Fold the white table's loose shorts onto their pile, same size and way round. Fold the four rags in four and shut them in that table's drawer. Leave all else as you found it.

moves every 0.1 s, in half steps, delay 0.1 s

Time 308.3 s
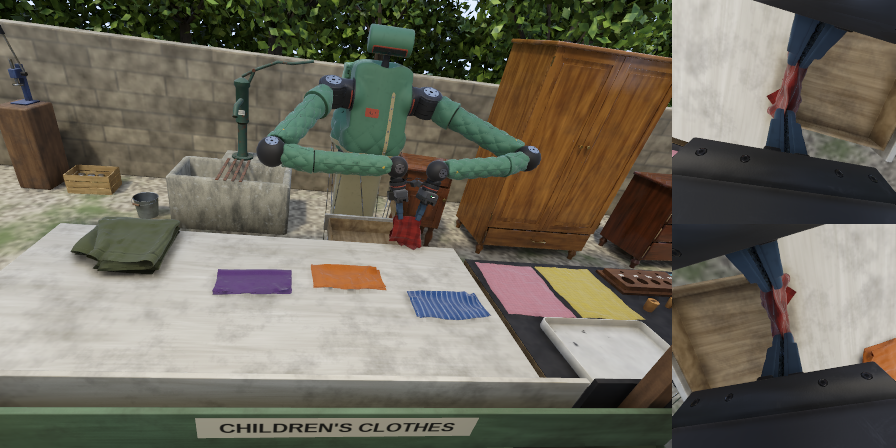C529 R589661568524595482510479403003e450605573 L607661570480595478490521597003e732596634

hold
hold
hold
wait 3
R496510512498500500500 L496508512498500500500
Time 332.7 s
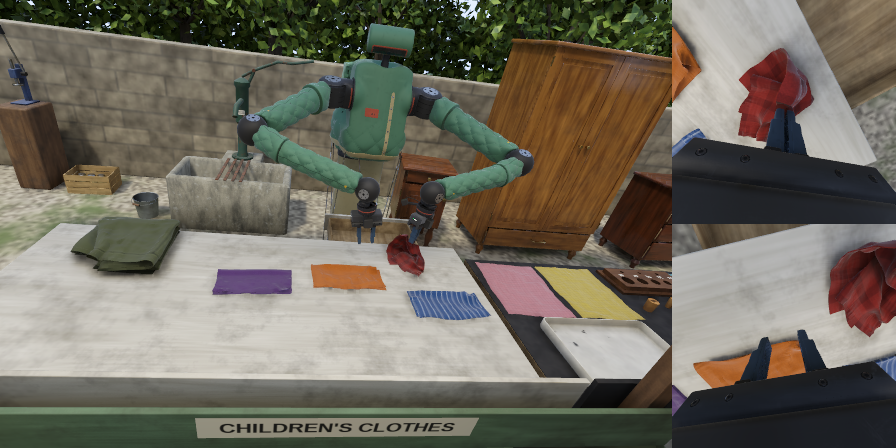C529 R552668524514599502599486510038e432588577 L598670539488599499565509576002e710595607

R548508506500500506500 L518496526504468506500
R552510508500500506500 L518498528504468506500
R552510508500500506500 L520498528504468506500
R554516510502500506500 L520500528506468506500
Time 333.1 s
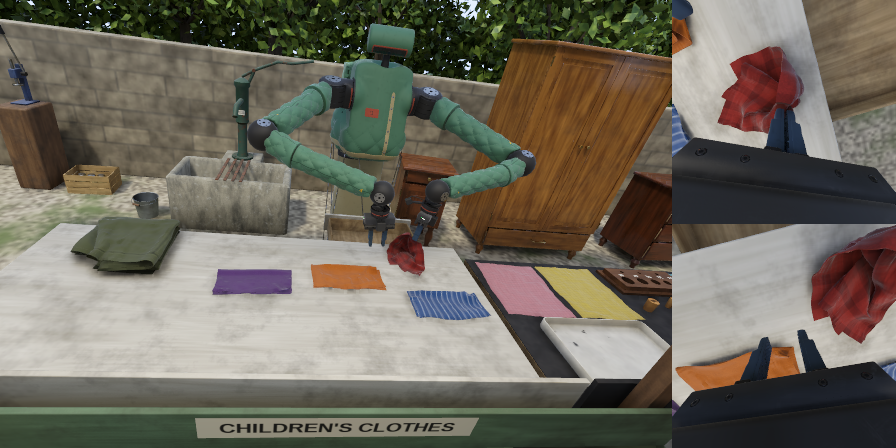C529 R564671525508600502599492510038e446590571 L603670545483599498540509591002e718597616

R556520512504500508500e576514472 L518500526506470508500
R560526514506500508500e582516472 L516502526506470508500e518508524
R560526514506498508500 L516502526506470506500e516506522
R548522512504498506500 L512500520504474504500e512506518
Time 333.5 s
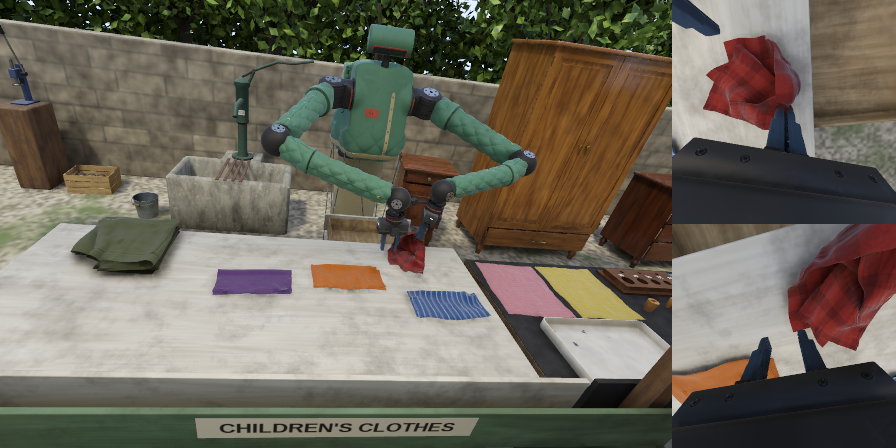C529 R575676527503600505599496510038e457592566 L607671550478598498521507598002e722598622

R534516510502500504500 L508502514504482504500
R514506508 L502500508502492502500
R502500504
R496498502500500500500
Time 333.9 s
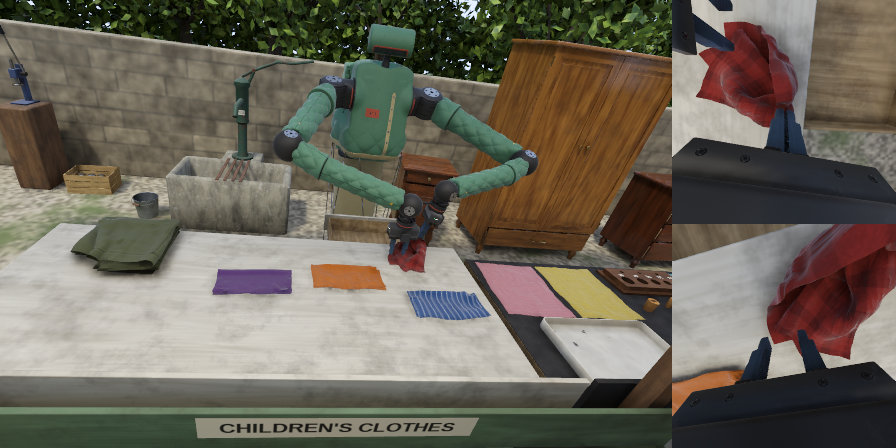C529 R584680529500600507600500510038e467594564 L609672553476597498507504600002e725599625

hold
hold
hold
hold
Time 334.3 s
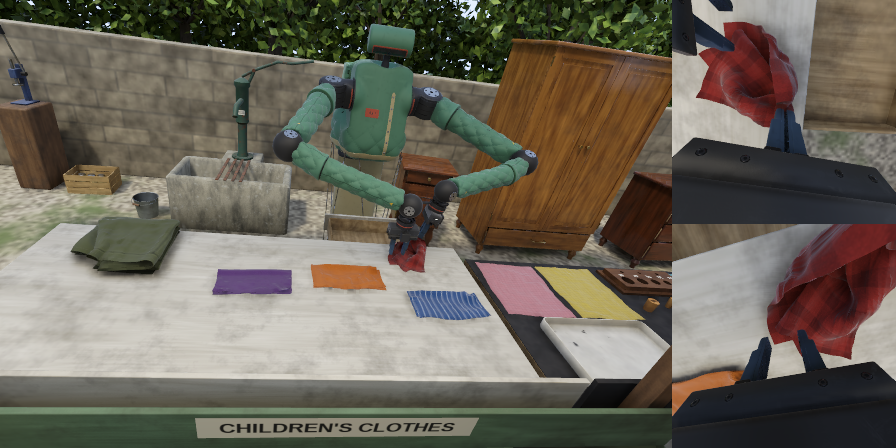C529 R583680529499600507599500510038e467594564 L609672553476597498507504600002e725599626

R496496502 L496496502
hold
hold
hold
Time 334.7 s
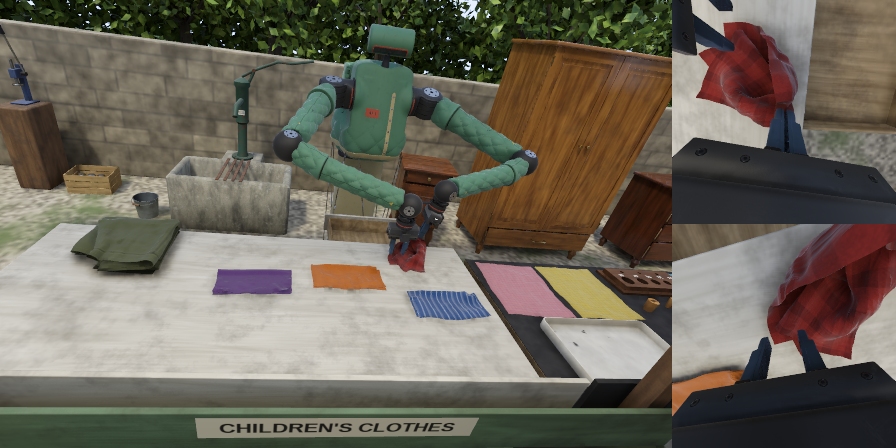C529 R583680529499600507599500510038e467594564 L609672553476597498507504600002e725599625

L498498502
hold
R500494496 L498498502496506496500
R502488492500502500500 L498496502490512494500
R506484488500504500500 L498496502486518490500
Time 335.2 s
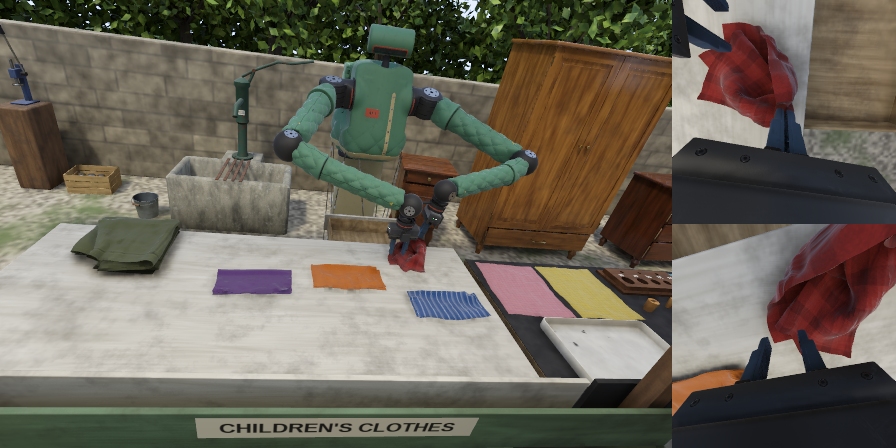C529 R583679528499600507600500510038e467594564 L609672553477597496510506599002e725598625

R508482486502504500500 L498496502484522488500
R510482486502504500500 L498496502484526486500
R510484486502506500497 L498498502484526486500
R510486488 L498498502482526486500
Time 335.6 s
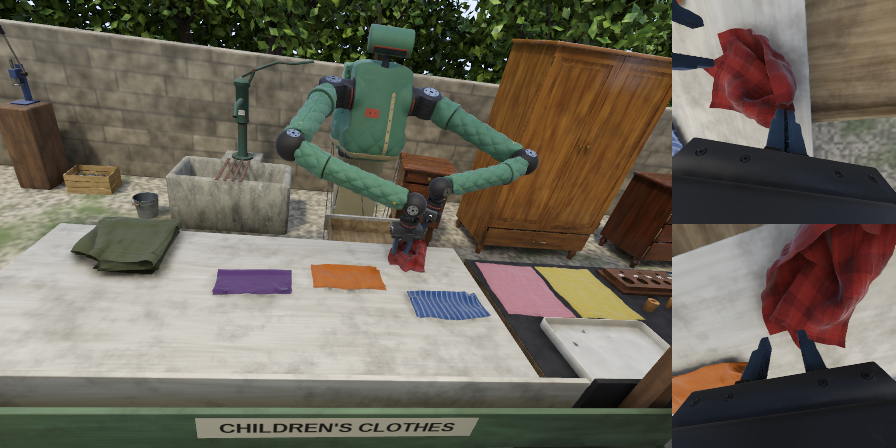C529 R586676525499600509600500506038e470593563 L609672553486598487531517594002e724597623

R508488488500504502500 L498498502482526486500
R510488490500506502500 L498496502482524488500
R512488490502506500500 L498496502484524488500
R512492492 L498496502484526486500
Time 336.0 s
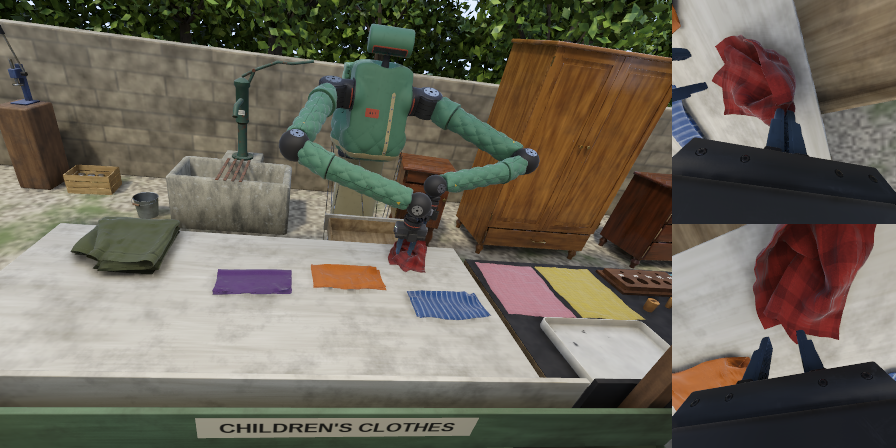C529 R588674522499600510600501502035e473592562 L609672553491597478547524585002e724596623

R512494494500504500500 L498496500482526486500
R514494494500506500500 L498498502484526486500e494492490
R514496494500508500497 L498498504488526484500
R516498496500508500497 L498498502490526484500
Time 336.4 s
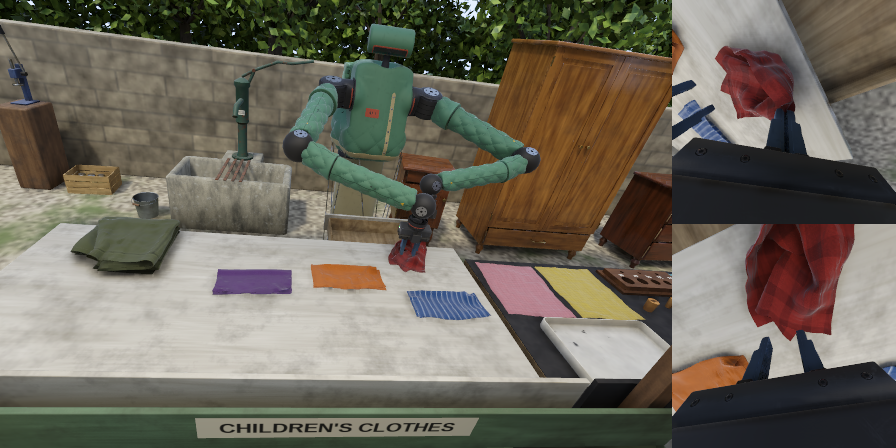C529 R592673520499599511600501498032e477593562 L609672553496594467567527569002e723594621

R518500498500510498500 L498498500490526482500
R520500498500510498500 L498498502490526482500
R520500498500510500500 L496498504490526482500
R522500500500508500500 L496500502490526484500
